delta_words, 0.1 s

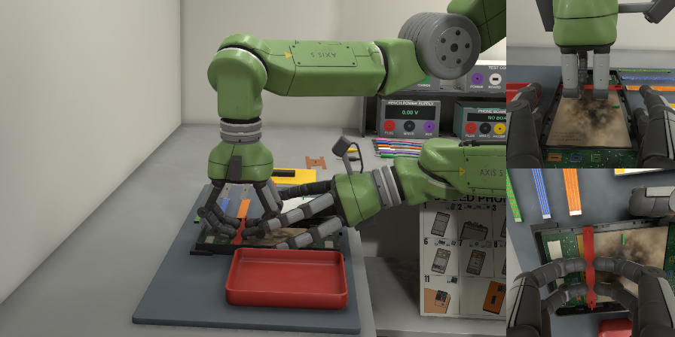R -13 363 1069, 1 100 6, 99 0 -15, 6, tips 18 -12 130, 18 10 130, -18 11 130, -18 -11 130. L 42 338 1064, -93 35 7, 8 0 100, 126, tips 18 74 147, 18 -74 147, -18 -72 147, -18 74 147. Base. Camera 379, 0 24 97, 100 -1 0

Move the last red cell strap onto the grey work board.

R away 1 tipaway 0 close 6t500502498i500495497m500496497r500504498 L right 0 tipaway 0t500500500i500501500m500500499r500500500 B500500500
